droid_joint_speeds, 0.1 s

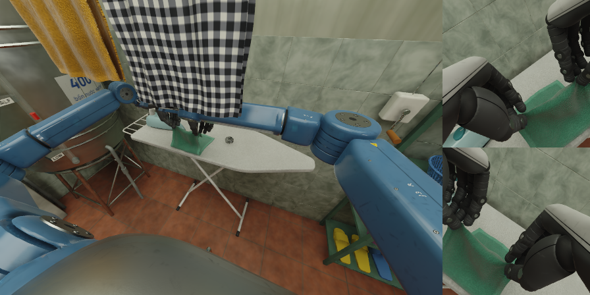R joints 90 -10 -90 84 -139 79 -88, 686 392 1025, 16 19 -97, 97 17 19, 1, tips 21 49 176, 30 71 178, 6 71 178, -18 70 173, -39 72 155. L joints 11 78 -1 106 87 -54 5, 693 532 1026, 14 -20 -97, -96 22 -19, 0, tips 21 -53 176, 30 -77 177, 6 -71 178, -18 -70 172, -39 -73 155. Torso joints 343. Camera 136 38 1465, 70 28 -66, 37 -93 0

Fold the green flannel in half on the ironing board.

[0.00, 0.00, 0.00, 0.00, 0.00, 0.00, 0.00, 1.00, 0.000, 0.000, 0.000, 0.000, 0.000, 0.000, 0.000, 0.000, 0.000, 0.000, 0.000, 0.000, 0.000, 0.000, 0.000, 0.00, 0.00, 0.00, 0.00, 0.00, 0.00, 0.00, 1.00, 0.000, 0.000, 0.000, 0.000, 0.000, 0.000, 0.000, 0.000, 0.000, 0.000, 0.000, 0.000, 0.000, 0.000, 0.000, 0.000]
